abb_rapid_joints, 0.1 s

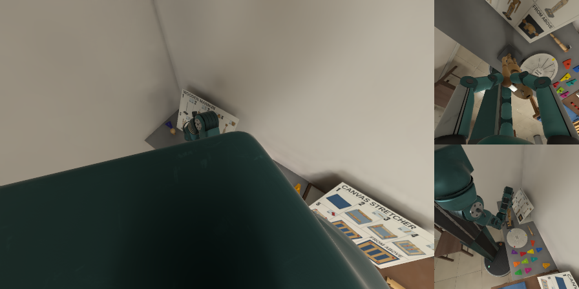R joints -89 17 118 28 -105 145, 44 389 1072, 4 -1 -100, 74 -67 3, 15, tips 0 -15 150, 14 8 150, -13 8 150. Torso joints 830. Base. Head 75 64. Camera 46 61 1704, 12 43 -90, 96 -26 0
MoveAbsJ [-88.6,16.6,117.6,28.4,-104.6,144.7], vmax, fine, tool0;
g_MoveTo 14.7;
Set_thumb [0.0,-15.5,150.0];
Set_index [13.9,8.0,150.4];
Set_middle [-13.4,7.7,150.1];
Set_torso [830.2];
Set_base [0.0,0.0,0.0];
Set_head [74.7,63.5];

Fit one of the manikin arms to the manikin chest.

MoveAbsJ [-88.6,16.3,117.4,28.7,-104.4,143.9], vmax, fine, tool0;
g_MoveTo 0.0;
Set_thumb [0.0,-13.4,149.1];
Set_index [7.9,3.0,147.2];
Set_middle [-6.5,4.8,146.5];
